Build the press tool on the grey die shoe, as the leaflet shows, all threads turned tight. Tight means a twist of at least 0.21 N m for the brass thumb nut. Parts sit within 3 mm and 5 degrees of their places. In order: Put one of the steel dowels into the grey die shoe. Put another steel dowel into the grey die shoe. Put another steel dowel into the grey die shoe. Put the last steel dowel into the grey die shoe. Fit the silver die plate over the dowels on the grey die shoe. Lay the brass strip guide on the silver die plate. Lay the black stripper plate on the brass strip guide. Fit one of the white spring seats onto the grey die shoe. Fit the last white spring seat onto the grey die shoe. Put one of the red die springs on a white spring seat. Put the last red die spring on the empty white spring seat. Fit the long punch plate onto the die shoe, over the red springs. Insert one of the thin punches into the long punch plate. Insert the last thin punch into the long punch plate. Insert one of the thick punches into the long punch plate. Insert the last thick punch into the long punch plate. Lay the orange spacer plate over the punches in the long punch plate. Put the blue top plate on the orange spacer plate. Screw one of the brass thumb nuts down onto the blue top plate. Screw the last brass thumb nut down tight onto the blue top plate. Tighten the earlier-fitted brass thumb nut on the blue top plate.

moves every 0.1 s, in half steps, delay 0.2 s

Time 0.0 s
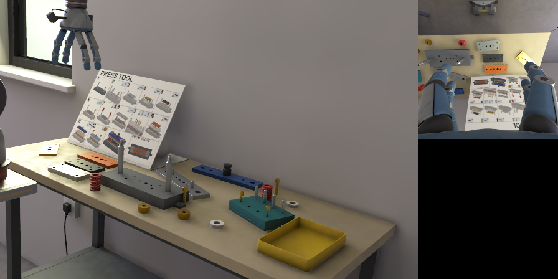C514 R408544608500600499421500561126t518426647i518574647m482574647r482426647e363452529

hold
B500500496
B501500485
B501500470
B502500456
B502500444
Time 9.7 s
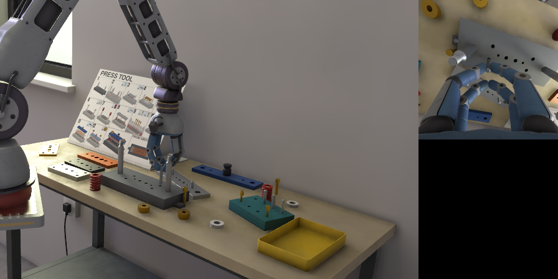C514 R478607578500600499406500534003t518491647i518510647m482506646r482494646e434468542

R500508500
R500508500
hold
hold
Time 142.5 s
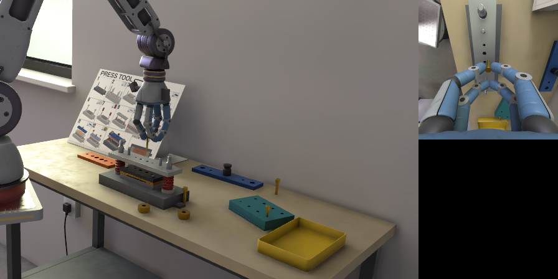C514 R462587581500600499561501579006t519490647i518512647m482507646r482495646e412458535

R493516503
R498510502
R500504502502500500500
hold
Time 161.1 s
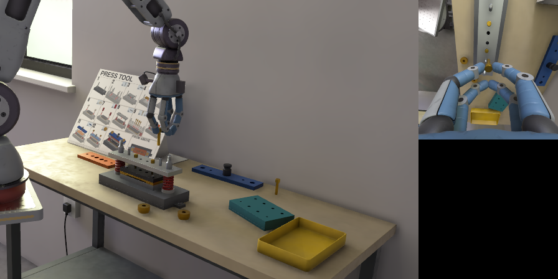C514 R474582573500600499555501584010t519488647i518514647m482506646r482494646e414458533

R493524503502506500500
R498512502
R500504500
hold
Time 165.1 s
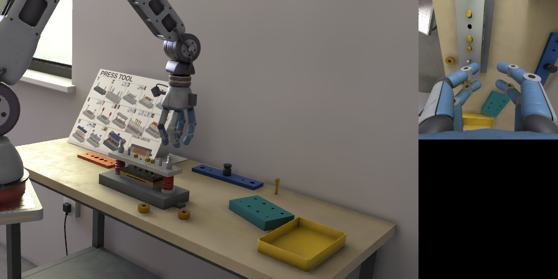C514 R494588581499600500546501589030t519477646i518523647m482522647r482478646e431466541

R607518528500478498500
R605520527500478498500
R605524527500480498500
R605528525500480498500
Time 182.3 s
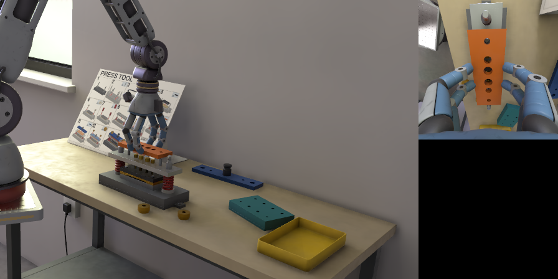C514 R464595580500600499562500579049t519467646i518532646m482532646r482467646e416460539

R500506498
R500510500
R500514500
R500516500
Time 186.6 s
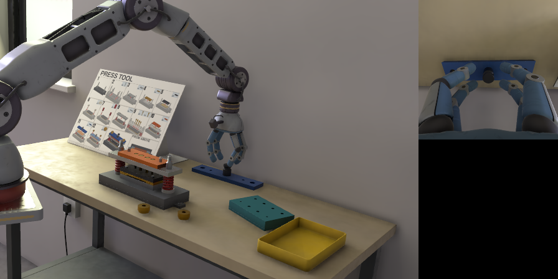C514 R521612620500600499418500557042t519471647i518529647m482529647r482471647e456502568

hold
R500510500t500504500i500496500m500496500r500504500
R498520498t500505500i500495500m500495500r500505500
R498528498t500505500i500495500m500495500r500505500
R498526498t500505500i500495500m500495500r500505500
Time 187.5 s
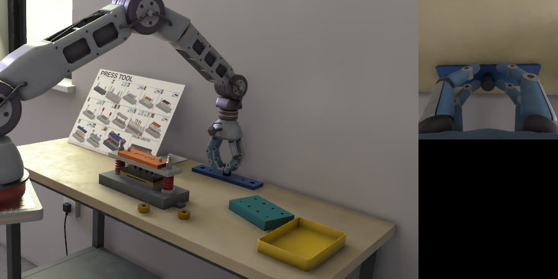C514 R521618619500600499418500558025t519480647i518521647m482521647r482479647e457504569

Rt500505500i500495500m500495500r500501500
Rt500505500i500495500m500495500
Rt500505500i500495500m500500499r500499500
Rt500505500i500495500m500500499
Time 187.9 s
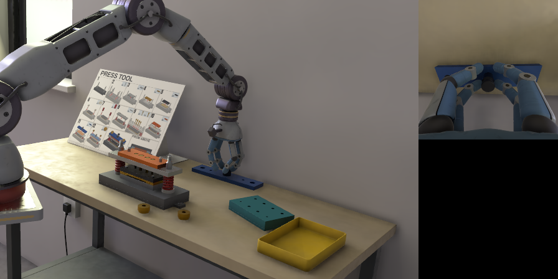C514 R520618619500600499418500558012t519486647i518515647m482517647r482480647e457504569

Rt500505500i500495500
Rt500505500i500494500
Rt500505500i500494500
Rt500504500i500494500
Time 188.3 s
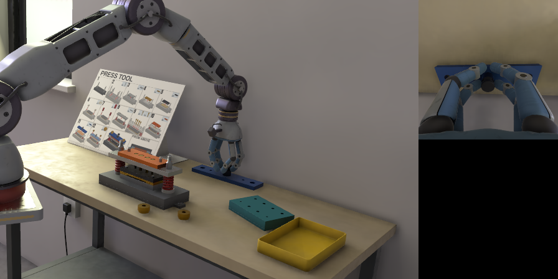C514 R521618619500600499418500558002t519492647i518510647m482518647r482480647e457504569

Rt500506497i500490495m500489496r500512496
Rt500515490i500476485m500475488r500527488
Rt500510494i500484491m500483493r500519493
R498496500t500503498i500495497m500494498r500507497
R489478494t500500499i500499499m500497499r500504499
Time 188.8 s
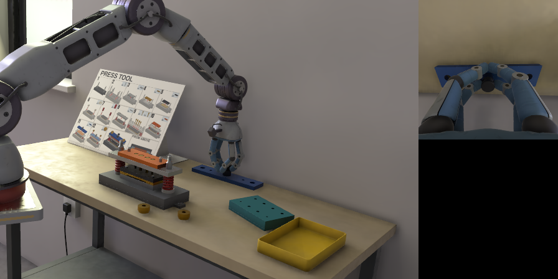C514 R521618619500600499418500558000t519495645i518505646m482516646r482482646e457505569

R479458483i500499499m500496499
R459440469
R440438455500502500500t500501500
R427436449
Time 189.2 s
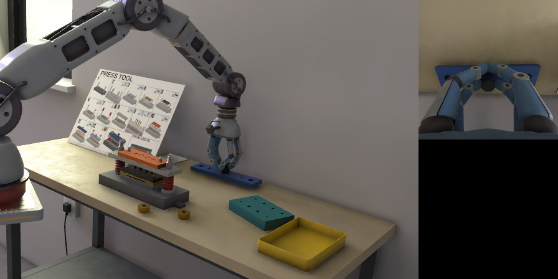C514 R517613617500600499418500558000t519493645i518507646m482518647r482481647e453497566

R425440446500502500500
R424444444
R422448443500502502500t500502499
R422450443
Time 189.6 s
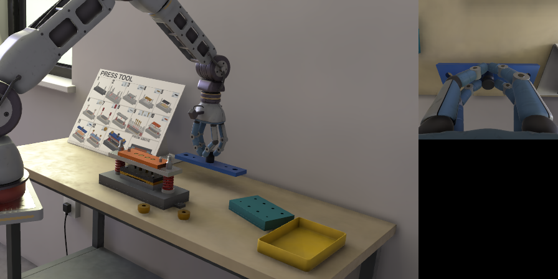C514 R503601606500600500419501559000t519493646i518507646m482519647r482480647e441479557

R420450443500502500500i500497499
R420452441500502500500t500502500
R420454441
R420458441500502502500
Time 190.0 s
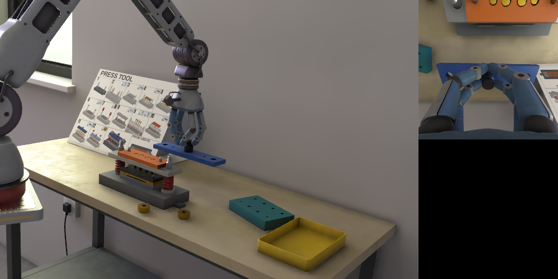C514 R484589593501600500420501560000t519493646i518507646m482519647r482480647e426466545

R418462441
R424474444t500503499i500496499
R432486452m500498500r500502500
R457504469t500502500i500498500m500500501r500500501
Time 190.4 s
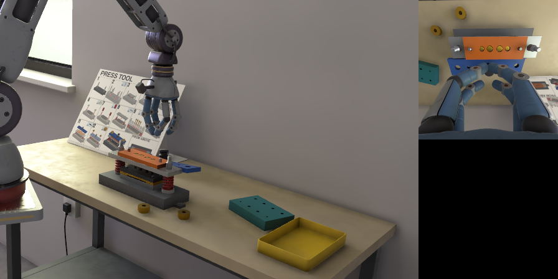C514 R469582582500600500420500561000t519493646i518507646m482513645r482485646e410457533

R479516483i500497500m500498501r500502501
R495516495498502502500t500502500m500498501r500503501
Rm500497501r500504501
R500500500500500500500m500496500r500505500
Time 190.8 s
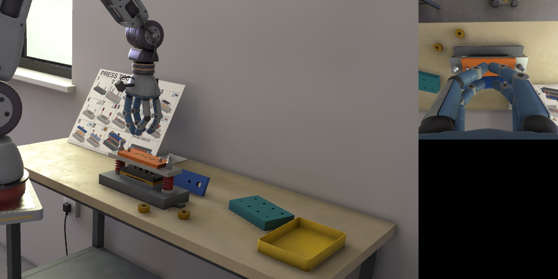C514 R461583576500600500421500561000t519494647i518507647m482512646r482487646e407456530

R500500500m500495500r500505500
Rm500495500r500506499
Rm500495500r500505500
Rt500505498i500493497m500496498r500505498
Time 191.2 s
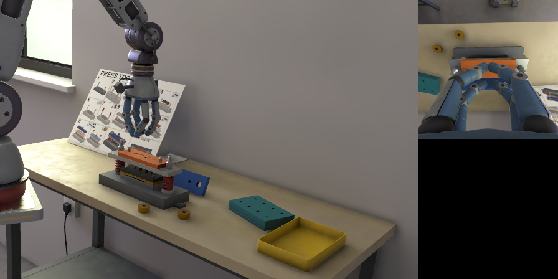C514 R461583576500600499421500561000t519494647i518507647m482507647r482492647e407456530

Ri500492497
R500496500
R502484502500506500500t500494500i500504500m500507500r500493500
R506472509500516500500t500477502i500525502m500526502r500474502
R522484525500534500500t500465501i500538500m500538501r500461501
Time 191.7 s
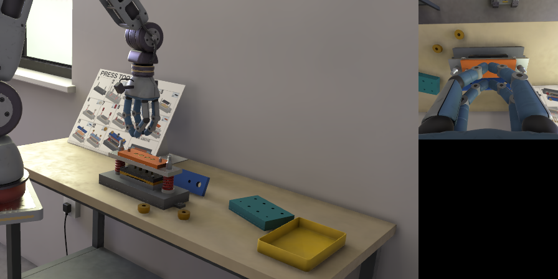C514 R461582576500600499422500562000t519493647i518506647m482507646r482493646e406456530

R538508542500550500500t500469500i500536499m500534500r500466500
R548536555500566500500t500479498
R552550557500574500500
R552562555502578500500
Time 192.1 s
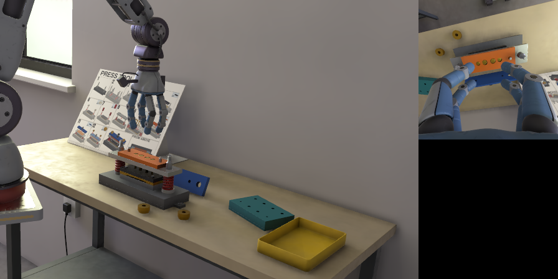C514 R467581582500600499441501581065t519460648i518541648m482542648r482459648e413458536

R549568553502580498500
R542576547500582498500
R536580542500580498500
R530586535502580498500
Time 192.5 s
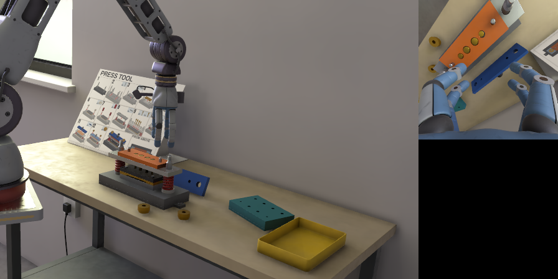C514 R477595594500600499495501600077t519453647i518547647m482547647r482454647e427468549

R523586527502576498500
R515574515502558500500
R507556506500538500500
R502530500500520498500
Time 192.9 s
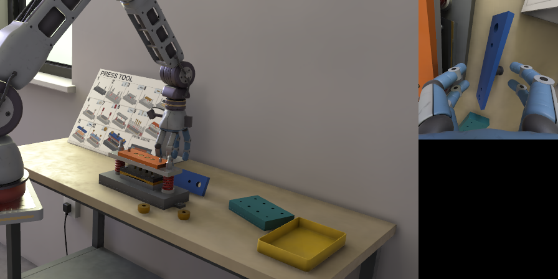C514 R483613600500600499549501587077t519453647i518547647m482547647r482453647e437479559

hold
hold
hold
hold
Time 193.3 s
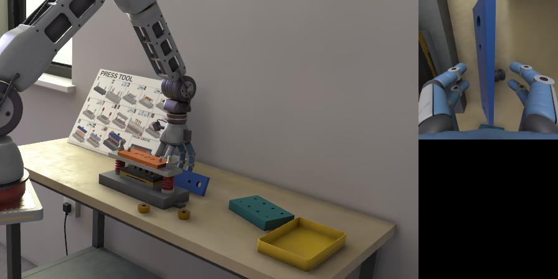C514 R483618601500600499559501580077t519453647i518547647m482547647r482453647e439481561

R501510506t500503500i500497500m500497500r500503500
R504520509t500505500i500495500m500495500r500504500
R504528509r500504500
R501526504t500504500i500495500m500495500r500504500
R500520502t500503500i500494500m500494500r500506500
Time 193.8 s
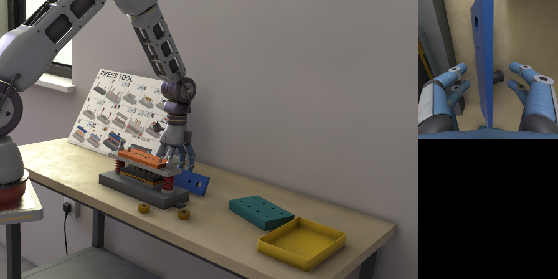C514 R484622602500600499559501580070t519457647i518543647m482543647r482456647e441483563

R500512500t500511499i500484498m500484498r500516498
Rt500501500i500499500m500499500r500501500
Ri500503500m500503500
Rr500494500
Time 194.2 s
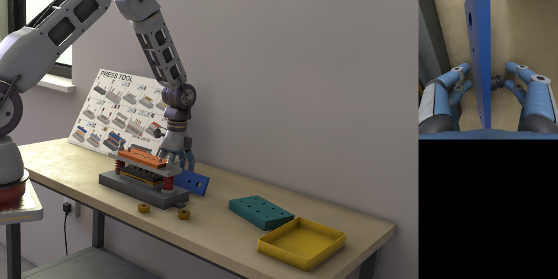C514 R484625602500600499559501581054t519464647i518534646m482534646r482465646e442485564

hold
R500502500t500502500i500498500m500498500r500502500
R500506500t500505500i500495500m500495500r500505500
R500508500
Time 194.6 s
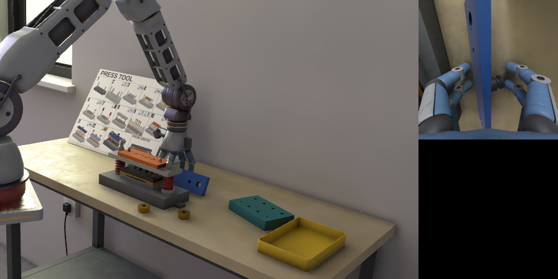C514 R484625602500600499559500581063t519461647i518539646m482539647r482460646e442485564

Rt500505500i500495500m500495500
Rt500501500i500495500m500495500r500505500
Rm500495500r500505500
Ri500495500m500495500r500505500
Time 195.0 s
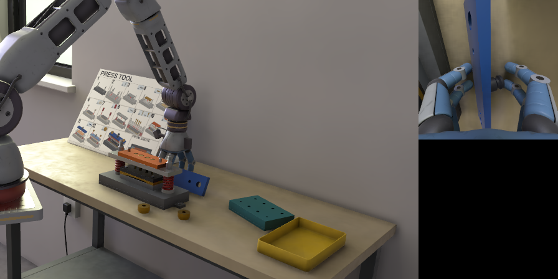C514 R484625602500600499559500581055t519464647i518536646m482534647r482463646e442485564

Ri500495500m500495500r500505500
Rm500495500
Ri500495500m500495500r500500501
Rm500500501
Ri500495500m500501500
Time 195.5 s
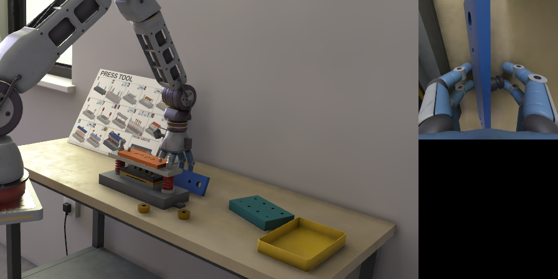C514 R484625602500600499559500581051t519464647i518531646m482531647r482464647e442485564

R498506498i500496500
R498504498i500496500
R500500498i500496500
R500494500i500496501r500499500
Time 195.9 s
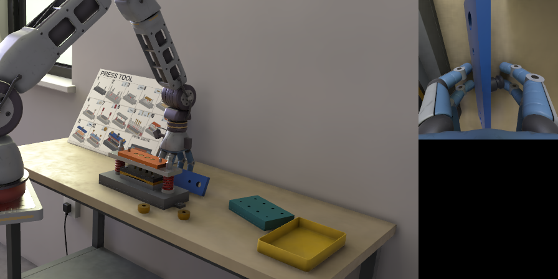C514 R484625602500600499559501581047t519464647i518527646m482532647r482465647e442485564

R500482500i500496501
R496458497i500495500
R495432495i500494500
R488412487i500494500
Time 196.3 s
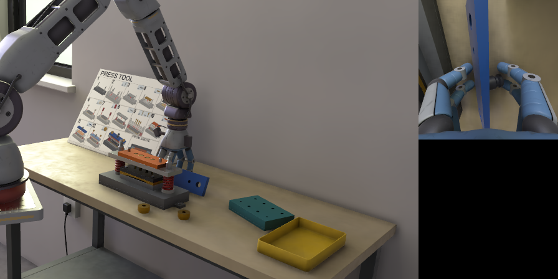C514 R484621602500600499559501581042t519465647i518522647m482533647r482464647e440482562

R480402478i500494500
R470402465500502502500i500494500
R462408456i500494500
R452422445500502500500i500494500
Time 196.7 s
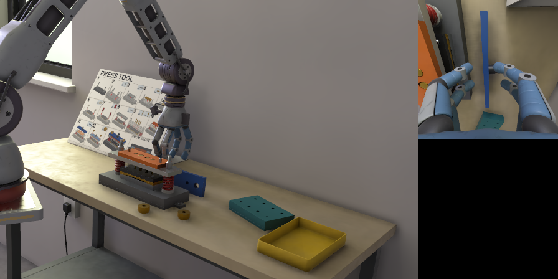C514 R480601598500600499560500580035t519465647i518516647m482532647r482464647e430470552

R445434438500502500500i500494500
R442458435i500494500
R447480438i500494500
R464508458t500507499i500491496m500490498r500510499
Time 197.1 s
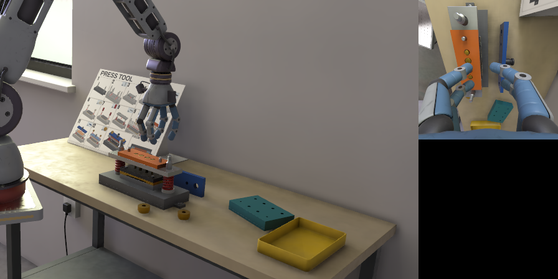C514 R469587585500600500561500580028t519465647i518509647m482532647r482464647e415460538

R484524480t500520495i500476486m500473492r500528493
R496522497t500502500i500499500m500498500r500502500
R498506500500502500500t500500501m500502502r500498501
Rt500498502m500506504r500493503
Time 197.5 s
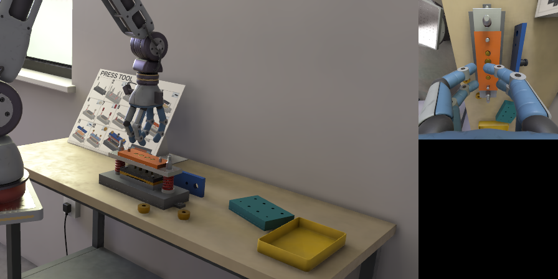C514 R464590580500600500561500579004t519475645i518495642m482518644r482478645e413458536

R500500500m500498502r500503501
Rt500505500m500496500
Rt500505500m500495500r500505500
Rm500494500r500505500
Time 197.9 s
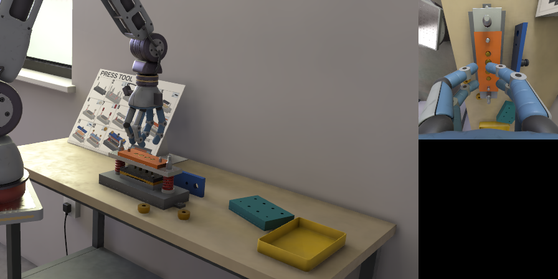C514 R464590579500600500561500579011t519476646i518504646m482520647r482476647e413458536

Rt500505500r500505500
Rt500505500m500494500r500505500
Rm500494500r500505500
Rt500505500m500494500r500505500
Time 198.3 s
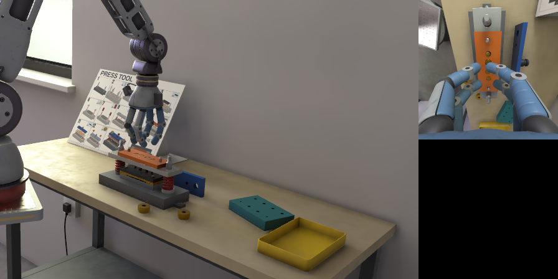C514 R464590579500600500561500579006t519482646i518504646m482515647r482481647e413458536

Rt500504500m500494500r500505500
Rt500505500m500494500r500505500
Rt500505500m500494500r500505500
Rt500505500r500505500
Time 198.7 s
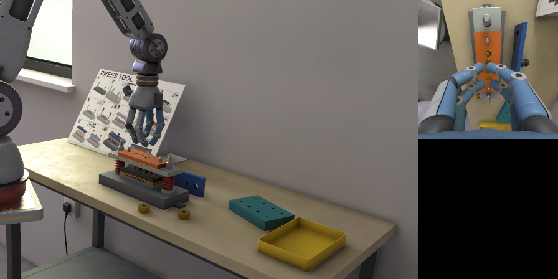C514 R464590580500600500561500579001t519487646i518504646m482508647r482487647e413458536

R502492500500496502500t500497500i500510500m500507499r500498500
R504476503500490502500t500493500i500513500m500512499r500493500
R512476511502480502500t500489500i500515500m500515500r500489500
R524488523505464507500t500489500i500514500m500514500r500488500
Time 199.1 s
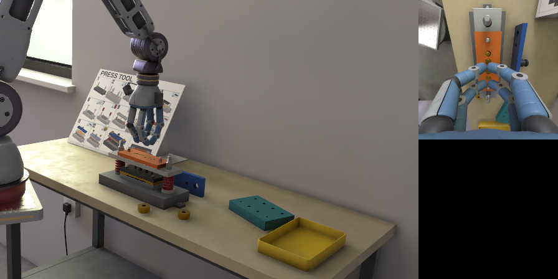C514 R464588580499600500559501581007t519487647i518510646m482510646r482487647e412458535

R538510536504448511500t500488500i500513500m500513500r500488500
R546524546505436513500t500491500i500510500m500510500r500490500
R549536549505430515500i500507500m500507500
R549540549503426517500
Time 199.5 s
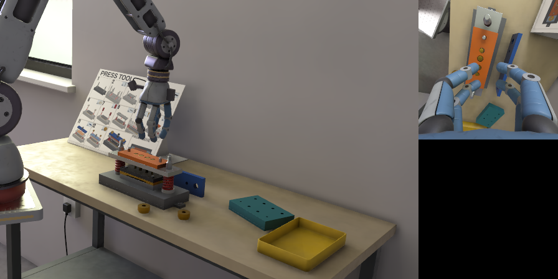C514 R471588587492600501527501596037t519473647i518526647m482526646r482474647e420462541

R547544548499426516500
R545546548497426516500
R544548546495426515500
R542552545495426513500
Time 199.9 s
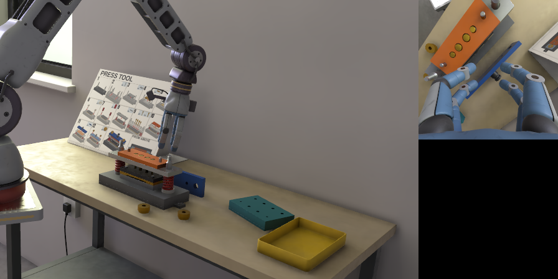C514 R482599598479597492468501595042t519471647i518529647m482529646r482471647e436475554

R539556540493430513500
R532556535492434511500
R522550525493446507500
R510540512495466503500
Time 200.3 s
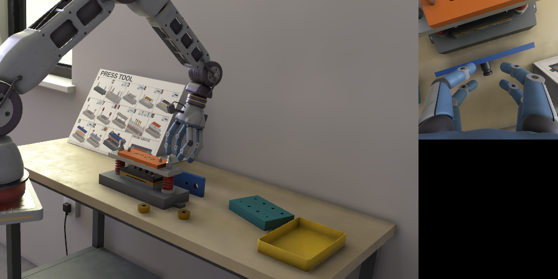C514 R488609604477595478430500571042t519471647i518529647m482529646r482471647e446491567

R503526505498486502500
R500514500498496500500
R500502500
hold
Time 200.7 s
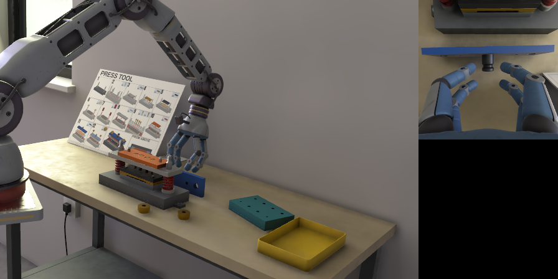C514 R490615606480594472419500559042t519471647i518529647m482529646r482471647e448497572

hold
hold
R500512498t500502500i500498500m500498500r500502500
R500522498t500505500i500495500m500495500r500505500
R500528498
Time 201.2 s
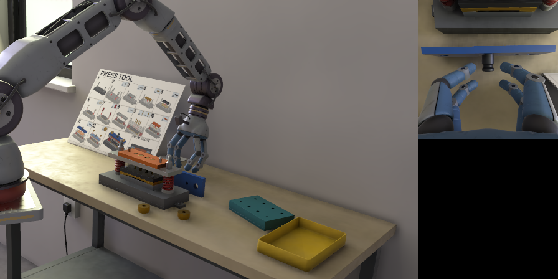C514 R490615606480594472419501559042t519471647i518529647m482529646r482471647e448497572

R500528500t500505500i500495500m500495500r500505500
R500522500t500505500i500495500m500495500r500505500
R500512500t500505500i500495500m500495500r500505500
Rt500505500i500495500m500495500r500505500
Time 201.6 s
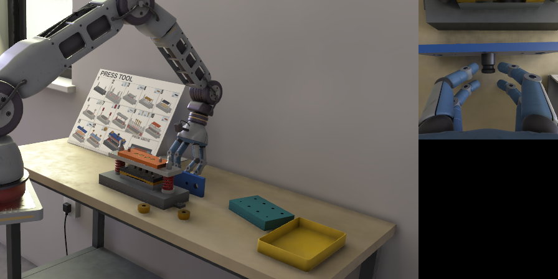C514 R490621606480594472419501559028t519478647i518523647m482523646r482477647e450500573

R500502500t500505500i500495500m500495500r500506500
Rt500505500i500495500m500495500r500506500
Rt499500500i500495500m500495500r500506500
Ri500500499m500495500r500506500
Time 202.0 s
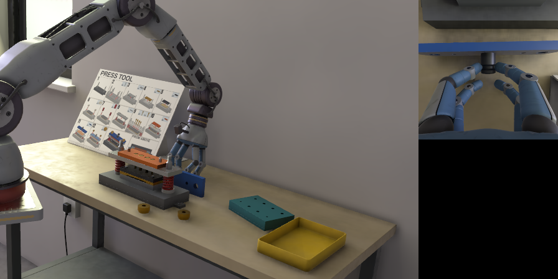C514 R490622606480594472419501559020t519483647i518519647m482517647r482484647e450500573

Rt500500499i500500499m500495500r500506499
Rm500495500r500506500
Rm500495500r500505500
Rm500495500r500505500
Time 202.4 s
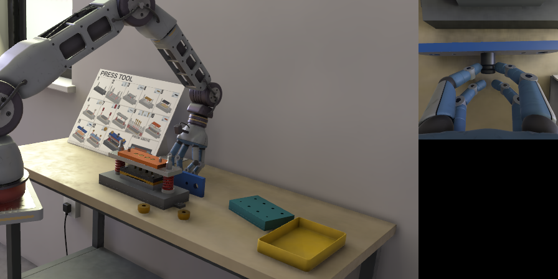C514 R490622606480594472419501559021t518482646i518519646m482511647r482490647e450500573

Rm500495500r500505500
Rm500495500
Rt500505498i500492497m500493496r500507496
Rt500510496i500485494m500486492r500514492
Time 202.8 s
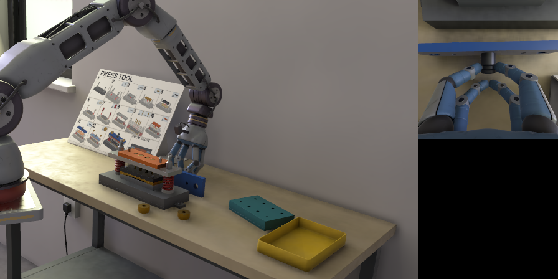C514 R490622606480594472419501559020t519482646i518519646m482507647r482494647e450500573

Rt500507498i500490497m500491495r500510495
R500494500504500499500t500507498m500491496
R500488500509500496500i500490497r500510495
R500486500512500490500t500508498m500490496
R502486500515500489500t500508497i500488496m500489495r500511495
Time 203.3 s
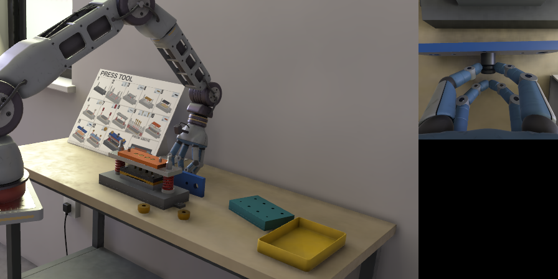C514 R490621606481595475419500559018t519483646i518518646m482506646r482495646e449498572

R502484500517500487500t500509497i500486495m500487494r500513494
R506484501519500486500t500511496i500483494m500485493r500515493
R507484504522500484500t500512495i500481493m500483491r500518491
R509486504524500484500t500514494i500479491m500481489r500520489
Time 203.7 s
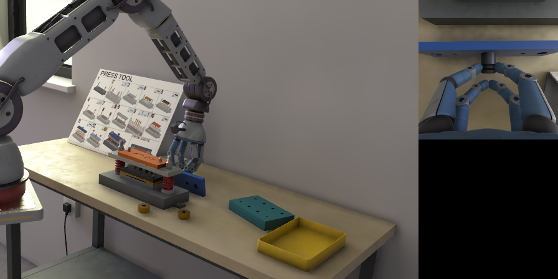C514 R491618606492599488419500559017t519484646i518517646m482506646r482495646e445490567

R511484506524500482500t500515493i500478490m500479488r500521488
R515486507522500484500t500516493i500478490m500478488r500522488
R515488507519500486500m500479489
R515492507517500487500
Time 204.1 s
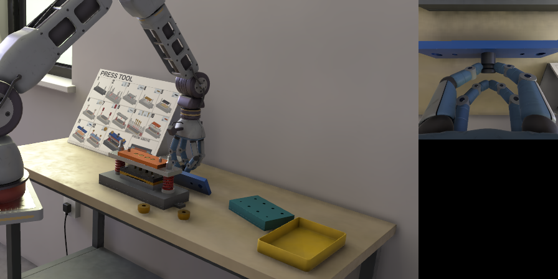C514 R494615608504600505420500559016t519484646i518517646m482506645r482496646e442483562

R511492506512500490500
R507494504509500494500
R504496503
Rt500507497i500489495m500477488r500523487
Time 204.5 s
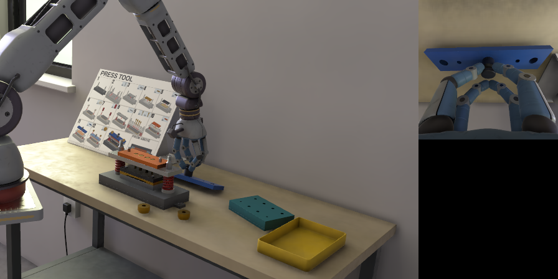C514 R496614609510599514420500560000t519494642i518505641m482506646r482496646e441481559

hold
Rt500495504i500507505m500499501r500500501
Rt500497504i500505505m500498501
Rt500498503i500503504
Rt500497501i500504502m500505499r500494499
